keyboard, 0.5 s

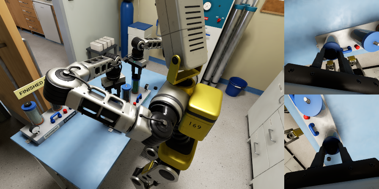R 4 531 798, 0 100 0, -78 0 63, 38. L -106 531 585, 0 100 0, 81 0 58, 38. Base. Camera 717, 5 66 75, 100 -8 0

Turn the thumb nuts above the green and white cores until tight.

R> q34 L> q34
